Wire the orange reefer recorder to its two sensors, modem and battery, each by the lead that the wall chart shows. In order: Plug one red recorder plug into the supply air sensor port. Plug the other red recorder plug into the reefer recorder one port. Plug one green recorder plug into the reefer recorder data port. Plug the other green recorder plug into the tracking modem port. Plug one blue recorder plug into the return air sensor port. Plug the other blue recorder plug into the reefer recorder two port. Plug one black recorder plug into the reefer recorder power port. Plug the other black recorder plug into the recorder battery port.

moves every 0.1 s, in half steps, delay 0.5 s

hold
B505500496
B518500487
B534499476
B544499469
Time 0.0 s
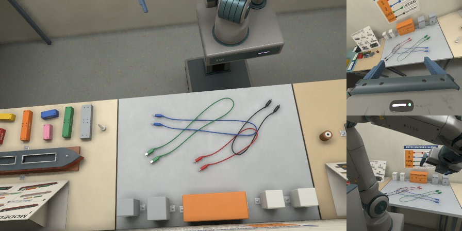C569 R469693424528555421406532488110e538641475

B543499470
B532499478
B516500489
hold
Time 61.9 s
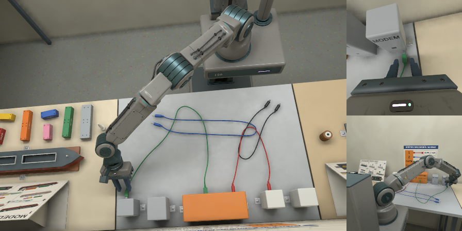C569 R421780278511581443401513499031e480699362

R501508498
R500506500
hold
hold
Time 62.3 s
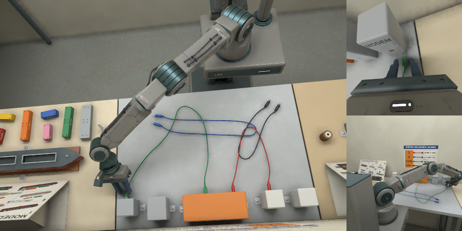C569 R422784276522579442404527499031e474711362

R500500500503498500500
R501494498503494500500
hold
R500496500
hold
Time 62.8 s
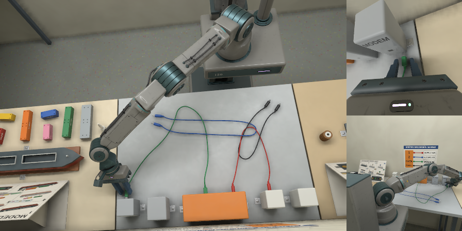C569 R422784275523578442404528499030e473713362

hold
R500500500500500500496
hold
R500498500500500500496
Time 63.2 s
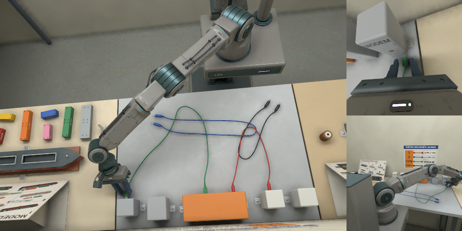C569 R422784275525579444404528497031e473715362

hold
R500498500500500500496
R500500500
R500500500500500500496
R500500500
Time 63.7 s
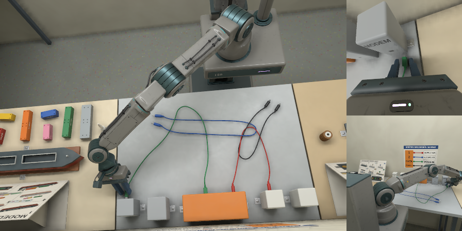C569 R422784275525579444404528497027e473715362

R500500500500500500496
hold
R500500500500500500497
hold
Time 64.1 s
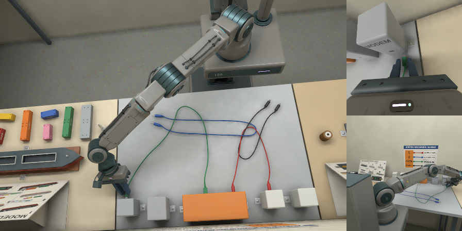C569 R422783275525579444404528497019e473715362

R500500500500500500497
R500500500500500500497
R500500500500500500497
R500500500500500500497
R500500500500500500497
R500500500502500501497
R499498502501500506497
R498494503501500513506
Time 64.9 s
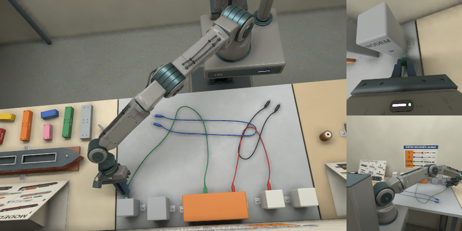C569 R422783275525579444404528497013e473715362

R495488506502502524500
R493484510505504531500
R495482511507506535500
R492484511507506535500
R493482510506504536500
R496484509507502535500
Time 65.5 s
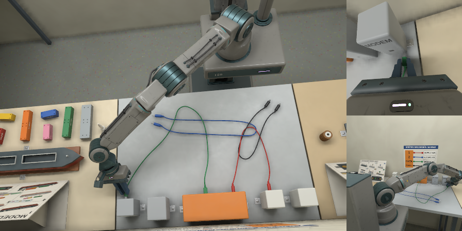C569 R421783276520580444403522497013e474712362

R499486509507502535500
R503488507507502535500
R506490505504500535500
R509490504504500535500
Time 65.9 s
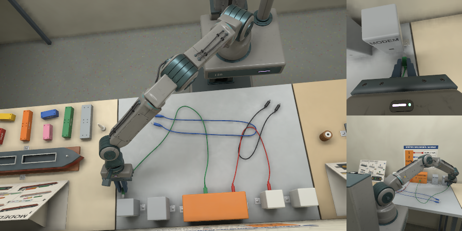C569 R419779278497585447400498502013e483698360

R510494503505500533500
R513494502505498533500
R514494500503496534500
R516492502502494536500
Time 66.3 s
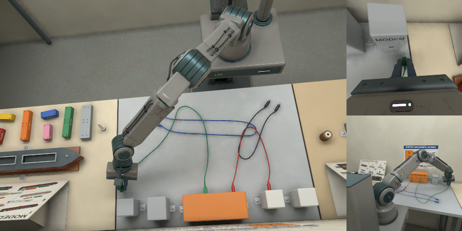C569 R419776279475583450404473502013e494689358

R515494503500494534500
R516494502500494534500
R515492503500494534500
R517490500498492533500
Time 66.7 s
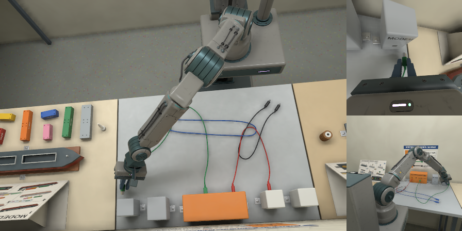C569 R422775280456576452414450500013e503684356

R514492500497492535500
R513496499496492534500
R513502499496490534500
R510506500494490533500
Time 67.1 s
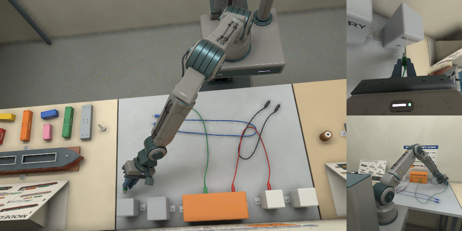C569 R425774281440563450429430496013e504680359

R507510497493492530500
R502512497495494524500
R500510497496496516500
R500508500497498510500
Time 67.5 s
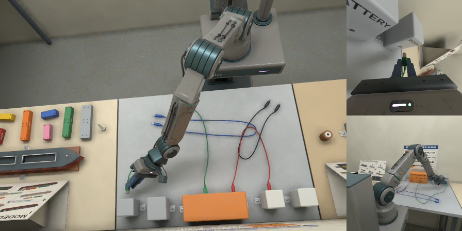C569 R428772281430545445449414495013e503679360

hold
hold
hold
hold
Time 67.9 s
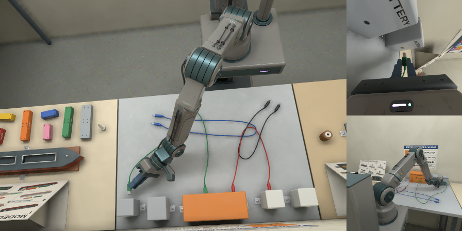C569 R429774280426529440467406495013e502685357

hold
R500502493499498502500
R501506488
R500508486
R502506487
R501504488499500502500
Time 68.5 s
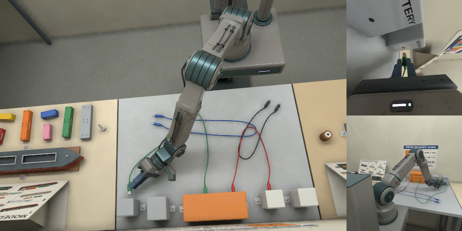C569 R429775280425526439470405496013e502687355

R501504491
hold
hold
hold
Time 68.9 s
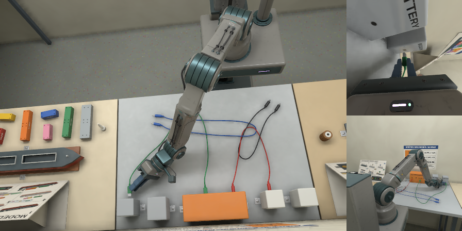C569 R429776278425525438471405496013e502689354

R498498499
R501498496
R500498493
R499500492
R499500492500500503500
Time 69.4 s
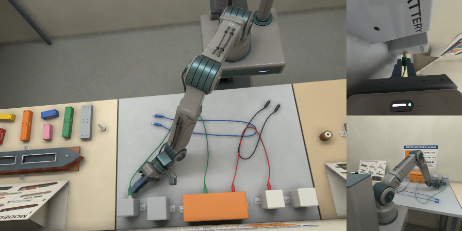C569 R430777276425525438471404497013e502690353

R501500491500500507500
R501500491497500510500
R501500491499498512500
R501500491500498510500
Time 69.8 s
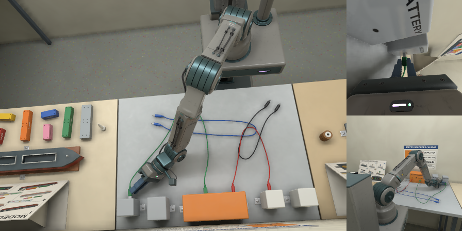C569 R429777276425525439471404497013e502691353

R504500488500498507500
R503500485
R503500482498496499500
R506498482
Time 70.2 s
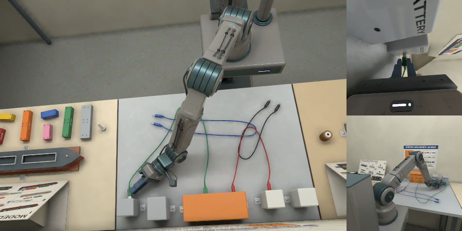C569 R429777276423520440476403498013e503692352

R501502498500498500500 B500500500
R504502498
hold
R502502497500498500500
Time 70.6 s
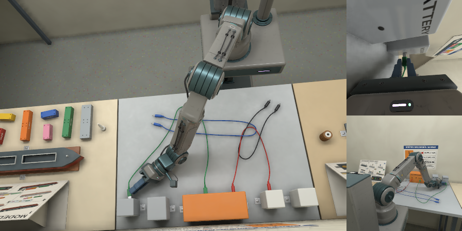C569 R429777276422517440480402498012e504695350

hold
hold
R503500500500496500500
R503498502
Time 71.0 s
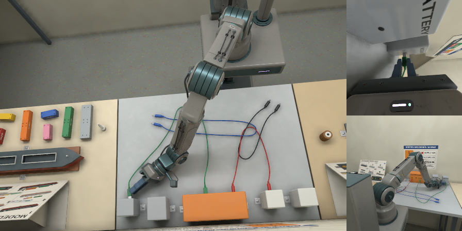C569 R429777276422517440480402498012e504694350

R503494510
R500492514
R500494514
R499498512
R500500507
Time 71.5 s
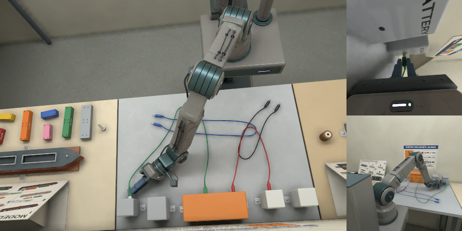C569 R429777276423517439480402498012e504694350

hold
hold
hold
hold
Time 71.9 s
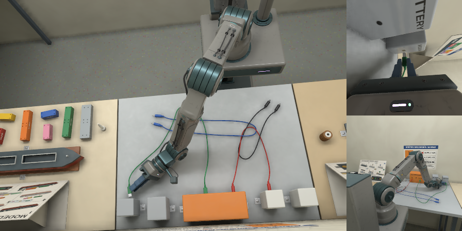C569 R429776278423517438480402498012e503692352

hold
hold
R500500503
hold
R500500500
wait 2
R501500496498500499500
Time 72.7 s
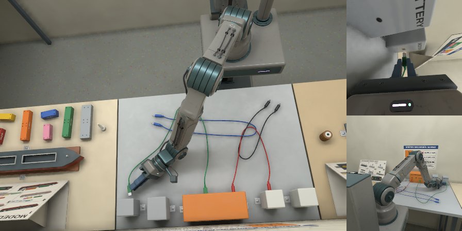C569 R429776279423517439480402498012e503692352

R499502492497500498500
R498502489495502497500
R500502490
R500502493497502498500
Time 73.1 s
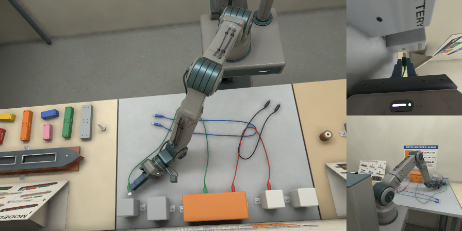C569 R429776279423517439480402498012e503692352

R500502493497500498500
hold
hold
R500498500
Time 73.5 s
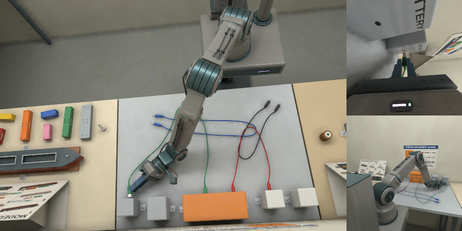C569 R429776277423517439478402500012e503693352

hold
hold
hold
hold
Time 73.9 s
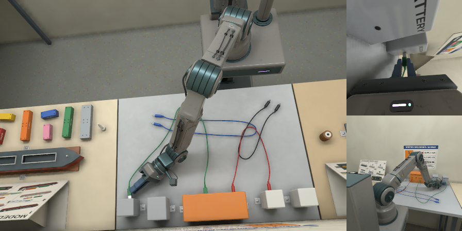C569 R429777276423517439477403502012e502694351

R501500496
R500500493
R501500491502502501500
R501498491504500505500
R503498490506498509500
R503498490506498512500
R503496490508498513500
R505498489507496510500
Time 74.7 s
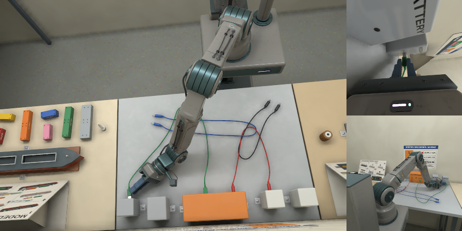C569 R429776276423517439477403502012e503694351

R506498485
R507498483
R507498480
R501502498500500500500 B500500500
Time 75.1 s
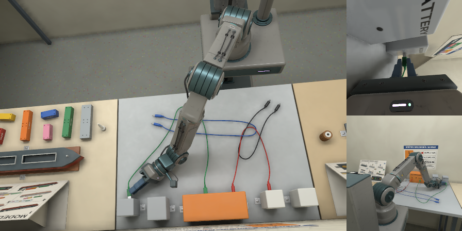C569 R429776275421515441482402498012e504695350

R500502500
hold
R500500497500498500506
hold
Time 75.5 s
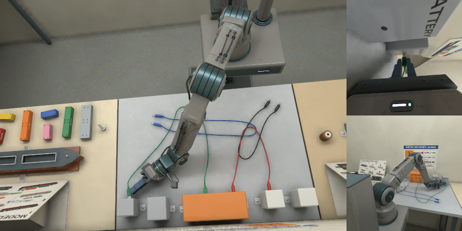C569 R428776275420514441487401494012e505696349

R498500499
R499500502
R498498506
R500498510498502499500
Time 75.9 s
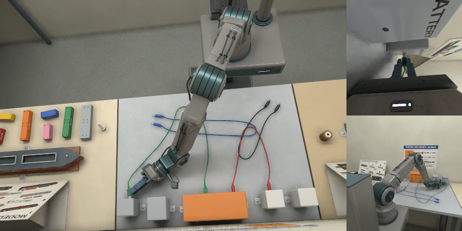C569 R429776275420514441487401494012e505696349

R499498512496506495500
R500500510496508495500
R500500507496508495500
R501500506498506496500
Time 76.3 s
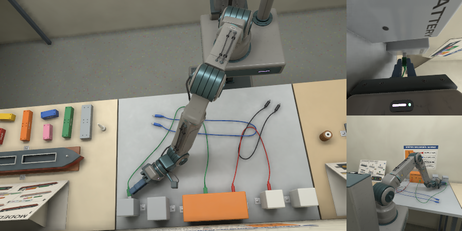C569 R429776275420514441487401494012e505696349

hold
R500500500
hold
hold
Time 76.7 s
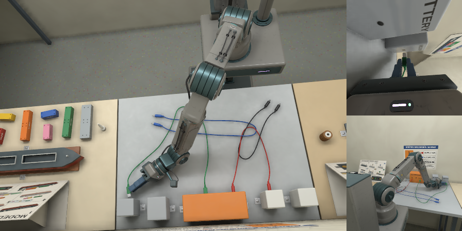C569 R428776278419515444484401497012e505695350

hold
R501500496
R500500490498500499500
R501502488
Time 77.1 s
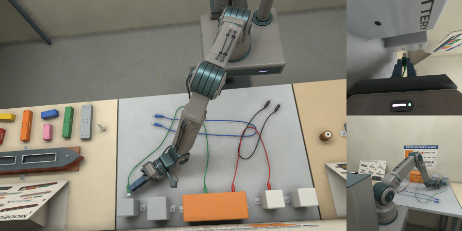C569 R428776278418516446482402498012e505694350

R500500493
R501500496
hold
hold
hold
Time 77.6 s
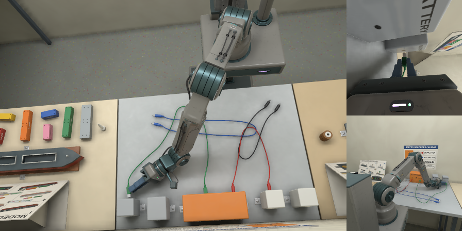C569 R428776277418516445482402499012e505695350

hold
R501498496500498500500
R500498493500498503500
R500498493
R500500493502500501500
R499498494503500502500
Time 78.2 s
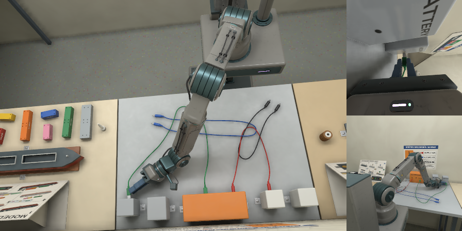C569 R428776276418516445482402499012e505695349

R500498493505498506500
R500498493504498508500
R501498496504498508500
R501498496504498508500
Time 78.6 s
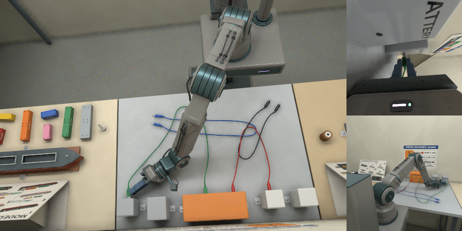C569 R428776275418515445483401498012e505696349

R502498494
R503498492
R501498491
R503498490498498499500
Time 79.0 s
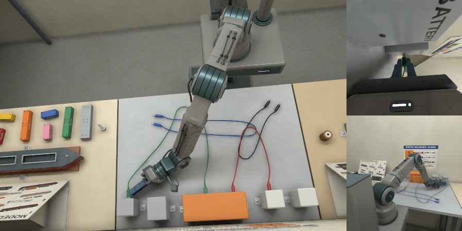C569 R428776274417514445487401495012e506697348

R503500490497498498500
R501500491
hold
hold
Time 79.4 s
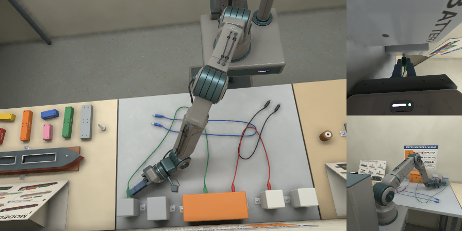C569 R428776274417512446489401493012e507698348

R501498491502498501500
R503498492502498504500
R503498490504498505500
R503498490505498503500
R504498488
R504498488497496498500
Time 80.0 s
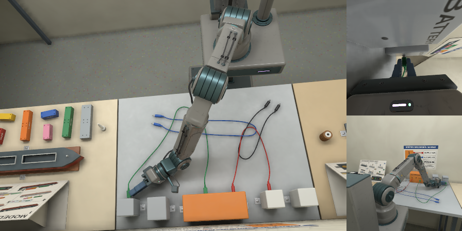C569 R429776274417513445488401495012e507698348

R504500488494496498500
hold
hold
R503498490
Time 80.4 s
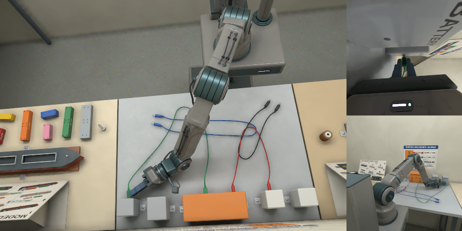C569 R429776274416512446491401492012e508698347

hold
R501498491500498500523
R501500498
R498502506500500500500
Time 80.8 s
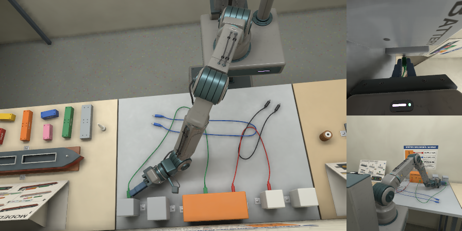C569 R429776274417512446490401494012e507698347

hold
R498498503500500497500
R498500503500500490500
R497498505500498480500
R497498505499498470500
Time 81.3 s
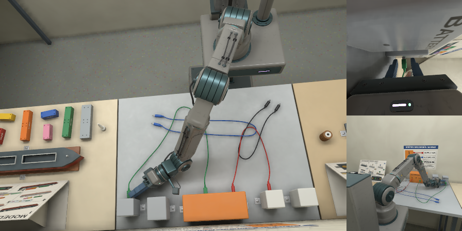C569 R429776272417512446490401494035e508698347

R498498503500498466500
R502500501500498463500
R500500500500498463500
R500498500500498463500
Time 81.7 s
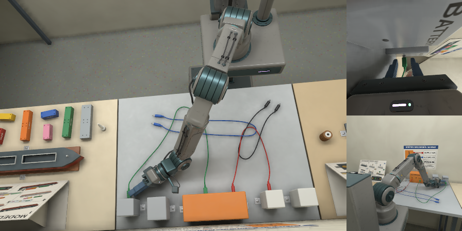C569 R429776274417514446487401494035e507697348

R497498500500498463500
R497498500500498463500
R499500502500500463500
R499500502500500463500
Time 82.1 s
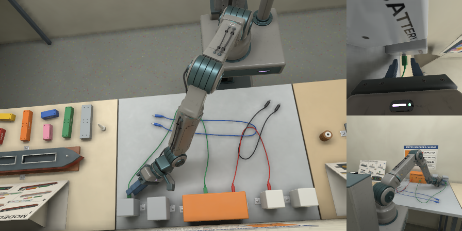C569 R428776274423533445465407494035e503689354

R497500500500500463500
R497500500500498463500
R497500500498498464500
R500500500498500464500
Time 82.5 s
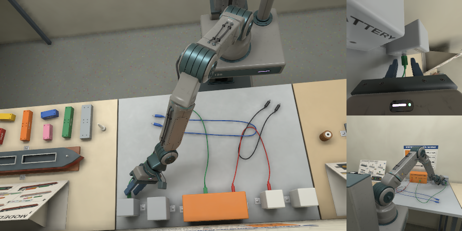C569 R428775275435552444441419494035e498683360

R500502500498500464500
R501502498500500463500
R497502500498502462500
R498500499500500463500
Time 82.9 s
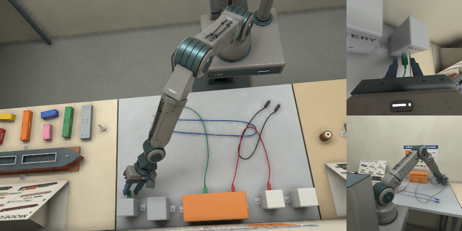C569 R427776275452567443422438493035e495681363

R498500499498500464500
R500502497498500464500
R500502497499502467500
R498500499499502474500
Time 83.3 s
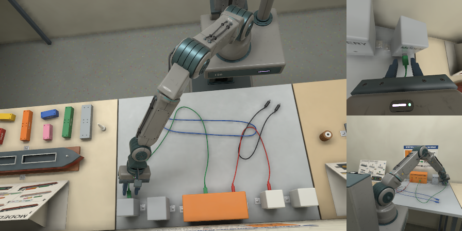C569 R427776275471577443408460494035e493683363

R501500498499500484500
hold
R501500498500500497500
hold
